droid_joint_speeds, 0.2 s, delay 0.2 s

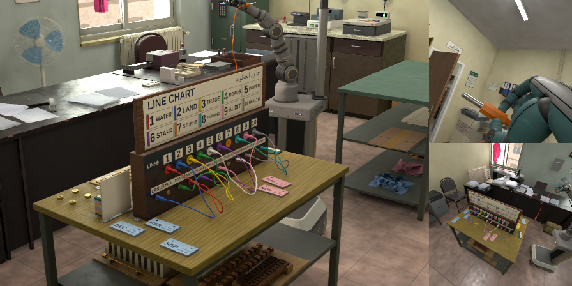R joints 35 15 -6 46 -94 -80 146, 487 -70 655, 45 71 -54, 70 10 71, 2, tips 15 29 90, 15 49 91, 6 38 53. Torso joints 553. Base. Camera 3138 1099 942, -84 -43 -32, -45 89 -1

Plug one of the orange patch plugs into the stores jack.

[0.00, 0.00, 0.00, 0.00, 0.00, 0.00, 0.00, 1.00, 0.000, 0.000, 0.000, 0.000, 0.000, 0.000, 0.000, 0.000, 0.000, 0.000, -0.025, 0.320, -0.34]
